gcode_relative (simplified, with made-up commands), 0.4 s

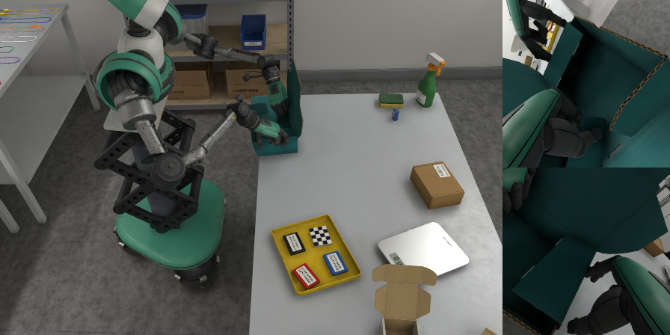R 480 -125 818, 2 1 -100, 98 21 2, 71, tips 15 10 127, 22 96 127, 6 96 126, -10 41 63, -22 39 57. L 522 96 785, 35 2 -94, -3 100 1, 0, tips 27 -41 123, 17 -48 123, 6 -45 62, -10 -43 56, -22 -42 50. Base. Camera 533 -1372 1917, -8 71 -70, 100 5 -6

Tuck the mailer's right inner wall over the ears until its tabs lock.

T1 G91 G1 X3.3 Y1.6 Z-0.5 A1.7 B0.3 C-0.1 S64.2
T1 M100 (thumb) -0.6 -12.3 -2.2
T1 M100 (index) 0.8 -6.2 -3.4
T1 M100 (middle) -0.2 -7.0 -0.7
T1 M100 (ring) 0.1 -0.1 1.2
T1 M100 (little) -0.4 -0.8 3.8
